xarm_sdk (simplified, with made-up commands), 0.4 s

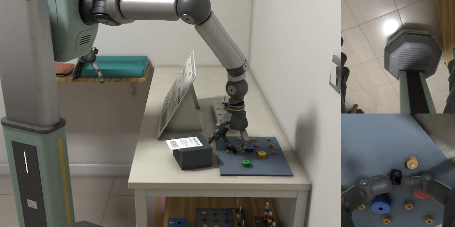R 171 -669 29, 0 0 -100, 28 96 0, 10, tips 0 -17 129, 23 96 135, 0 11 131, -23 94 136. L 454 170 112, 0 0 -100, 0 -100 0, 126, tips 0 76 145, 23 -74 147, 0 -74 147, -23 -74 147. Base. Camera -1171 -1075 721, 83 41 -37, 44 -90 -1
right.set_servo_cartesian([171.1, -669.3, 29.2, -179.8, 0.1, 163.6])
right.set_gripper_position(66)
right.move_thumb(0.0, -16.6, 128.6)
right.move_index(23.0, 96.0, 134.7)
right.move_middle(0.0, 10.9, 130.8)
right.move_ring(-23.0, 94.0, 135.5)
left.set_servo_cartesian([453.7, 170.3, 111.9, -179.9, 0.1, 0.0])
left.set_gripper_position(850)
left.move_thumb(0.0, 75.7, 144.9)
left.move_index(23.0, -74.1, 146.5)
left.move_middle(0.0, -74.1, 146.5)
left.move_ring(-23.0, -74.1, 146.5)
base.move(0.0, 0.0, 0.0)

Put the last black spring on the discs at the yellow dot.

right.set_servo_cartesian([171.6, -669.3, 56.1, -179.8, 0.1, 163.5])
right.set_gripper_position(0)
right.move_thumb(0.0, -13.6, 127.6)
right.move_index(23.0, 93.0, 136.7)
right.move_middle(0.0, 7.6, 129.4)
right.move_ring(-23.0, 91.5, 138.1)
left.set_servo_cartesian([453.5, 170.6, 112.0, -180.0, 0.1, 0.0])
base.move(-0.1, -0.1, 0.0)
